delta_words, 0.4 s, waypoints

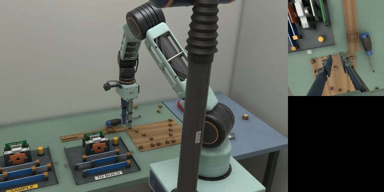R -52 723 1278, 0 100 -1, -46 1 89, 28. Base. Camera 803, 1 43 90, 100 -3 0

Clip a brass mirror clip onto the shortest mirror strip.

R left 12 down 8 away 145 ccw 3 B500500500
